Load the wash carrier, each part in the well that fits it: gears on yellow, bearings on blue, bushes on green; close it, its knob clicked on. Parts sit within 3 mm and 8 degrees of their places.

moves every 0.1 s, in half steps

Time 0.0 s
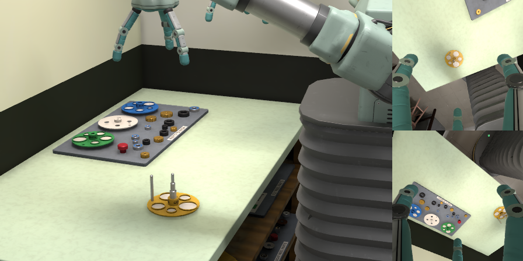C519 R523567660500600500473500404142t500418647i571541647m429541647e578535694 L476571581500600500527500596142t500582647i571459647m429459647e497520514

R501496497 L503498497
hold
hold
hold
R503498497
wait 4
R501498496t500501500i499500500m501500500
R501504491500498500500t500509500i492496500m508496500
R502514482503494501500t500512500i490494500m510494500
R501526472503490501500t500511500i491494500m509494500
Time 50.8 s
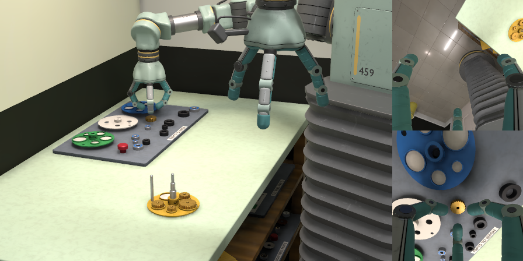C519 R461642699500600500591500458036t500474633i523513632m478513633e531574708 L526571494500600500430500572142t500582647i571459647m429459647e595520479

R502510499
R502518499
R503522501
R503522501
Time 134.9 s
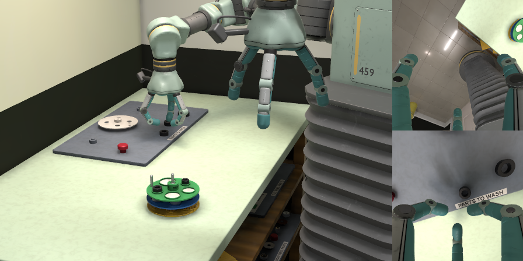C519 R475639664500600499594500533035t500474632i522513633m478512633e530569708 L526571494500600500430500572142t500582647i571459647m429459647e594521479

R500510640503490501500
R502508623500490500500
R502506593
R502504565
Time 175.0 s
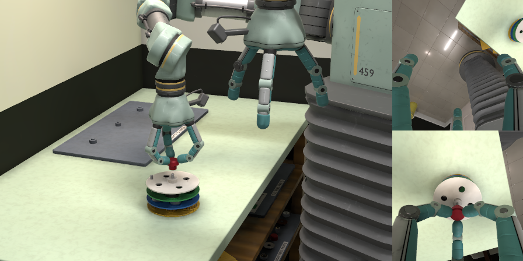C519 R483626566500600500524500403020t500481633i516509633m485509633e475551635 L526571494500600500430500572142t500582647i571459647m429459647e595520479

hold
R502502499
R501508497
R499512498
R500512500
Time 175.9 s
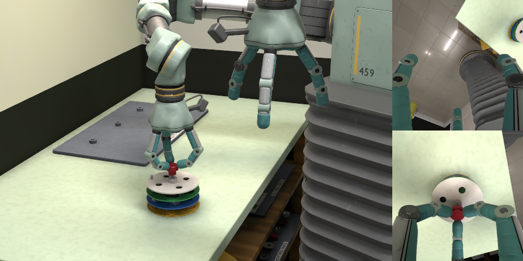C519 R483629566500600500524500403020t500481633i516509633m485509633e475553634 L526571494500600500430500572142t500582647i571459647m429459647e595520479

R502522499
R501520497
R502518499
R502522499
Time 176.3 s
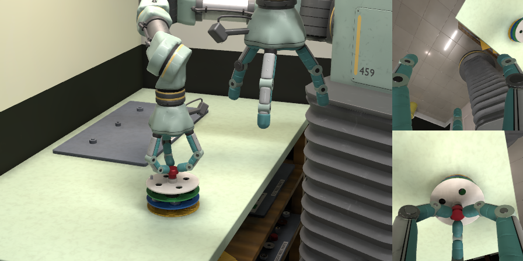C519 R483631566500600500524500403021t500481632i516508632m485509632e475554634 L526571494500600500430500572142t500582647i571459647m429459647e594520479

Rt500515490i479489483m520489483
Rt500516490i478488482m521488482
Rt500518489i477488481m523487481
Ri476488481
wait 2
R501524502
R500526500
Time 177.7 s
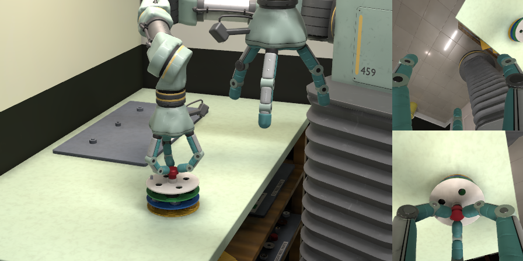C519 R483632566500600499524500403021t500480631i516508631m484508632e475555633 L526571494500600500430500572142t500582647i571459647m429459647e594521479

R500502500
R500496500
R502490499
hold
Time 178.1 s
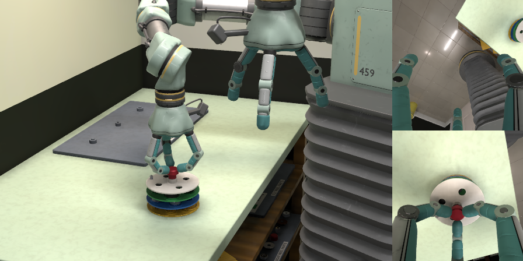C519 R483631566500600500524500403020t500481632i516508633m485508633e475555633 L526572493500600500430500572142t500582647i571459647m429459647e594520479

hold
R502492499
Rt500516489i478488482m521488482
Rt500515490i479489483m520489483
Rt500514490i480489484m519489484
Rt500513491i481490485m518490485
Ri482490485
Rt500512492i482491486m517490486
R504494501
R504496501t500509494i486493490m513493490
Rt500503498i495497497m505497497
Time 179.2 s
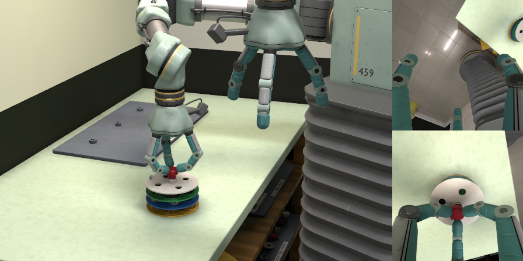C519 R482631566500600500524500403020t500481633i516508633m485508633e475554634 L526571494500600500430500572142t500582647i571459647m429459647e595520479

Rt500499500i501500500m499500500
Rt500498500i502501500m498501500
Rt500496500i503502500m497502500
R503498501t500495500i505503500m495504500
Ri504503500m496503500
hold
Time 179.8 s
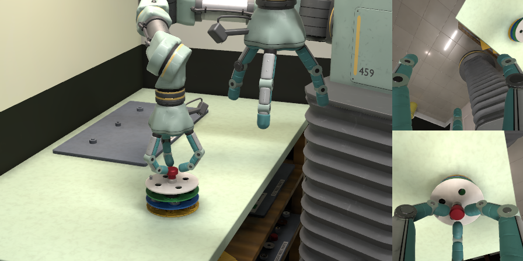C519 R483631566500600500525500403030t500476633i520511633m481511633e475554634 L526571494500600500430500572142t500582647i571459647m429459647e595520479

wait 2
R503496501t500501500i500500499m500500499
R503486501
R499472509
R490456531500506500500
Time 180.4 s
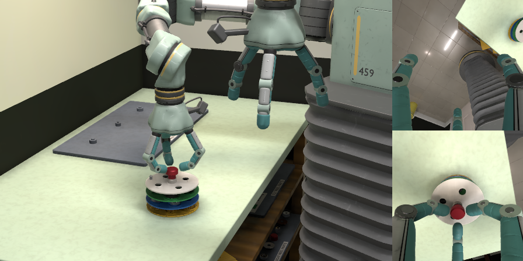C519 R482630566500600500525500403031t500477633i521512632m480512632e475554634 L526571494500600500430500572142t500582647i571459647m429459647e595520479

R478448561500514500500t500496500i503502500m496502500
R464448594500526500500t500490502i511507505m489506505e520480597
R453454617500536500500t500487507i512508508m487507508
R449460629500542500500t500489507
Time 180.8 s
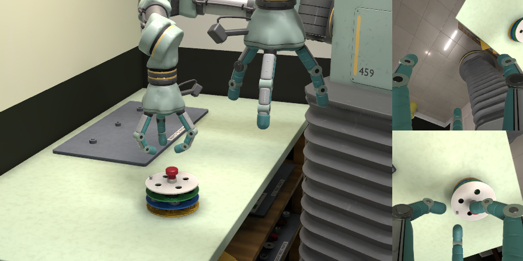C519 R477622578500600500514500401050t500468635i529517637m471516637e478551648 L526571494500600500430500572142t500582647i571459647m429459647e595520479

R448466632502544499500m495503504
R453468621502542499500t500497502
R458474607503536501500t500498501
R469480579501526502500t500499500
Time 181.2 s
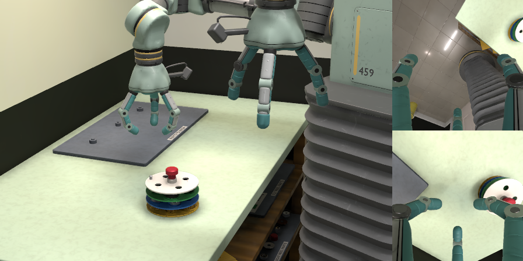C519 R469618598500600500491500400061t500462641i533520640m466519641e485553666 L526571494500600500430500572142t500582647i571459647m429459647e595520479

R480486556501518502500t500501499
R490490531t500501499
hold
Rt500499501
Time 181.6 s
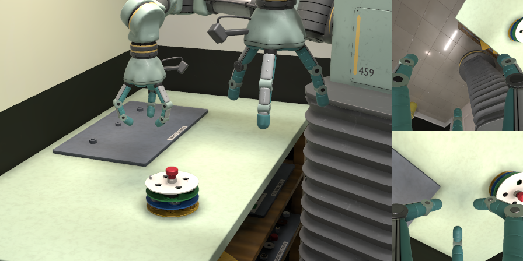C519 R467616605500600500483500401061t500462640i533520640m466519641e488555672 L526571494500600500430500572142t500582647i571459647m429459647e595520479

hold
R503496501
hold
hold
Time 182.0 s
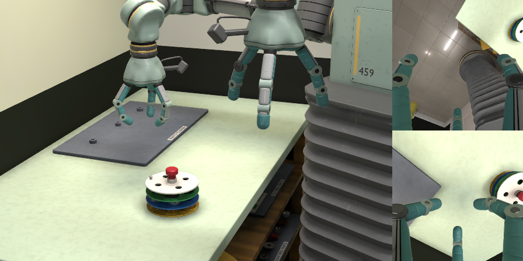C519 R467616605500600500483500401062t500461641i533520640m466519641e488555672 L526571494500600500430500572142t500582647i571459647m429459647e595520479

hold
hold
hold
hold
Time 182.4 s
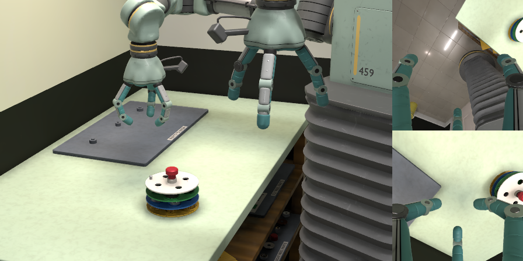C519 R467616605500600500483500401062t500461641i533520640m466519641e488555672 L526571494500600500430500572142t500582647i571459647m429459647e595520479

done
